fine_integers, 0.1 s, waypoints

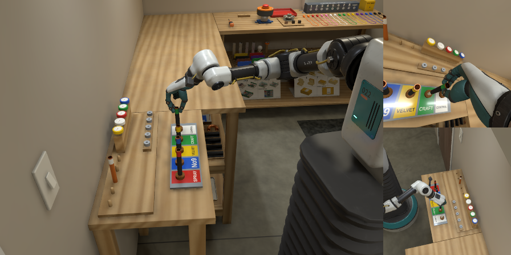R 442 -497 157, 2 -1 -100, 86 -52 2, 8, tips 13 36 124, 23 59 125, 6 58 125, -10 43 56, -22 42 51. Base. Camera 544 519 784, -12 -81 -57, -99 17 -3
44181,-49664,15689,27237,15406,170,779,1341,3574,12395,2323,5900,12529,570,5805,12478,-1013,4321,5567,-2202,4205,5109,0,0,0

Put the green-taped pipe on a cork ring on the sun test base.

44058,-49533,13972,27209,15460,151,0,1458,4362,12177,2298,5361,12350,571,5640,12413,-1025,4349,5541,-2163,4208,5123,-6,75,6
